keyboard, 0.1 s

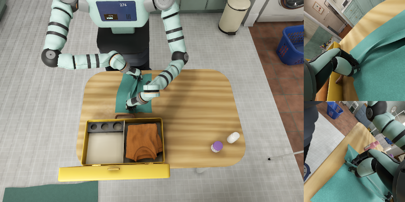R -85 968 645, 2 100 0, 99 -2 -13, 0, tips 15 36 102, 19 49 104, 5 48 104. L -98 966 455, -2 100 -1, 98 2 18, 0, tips 14 -35 103, 18 -46 105, 5 -46 104. Base. Camera 981, 0 89 46, 100 -1 0

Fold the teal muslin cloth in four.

R> r1 w1 L> d1 r1
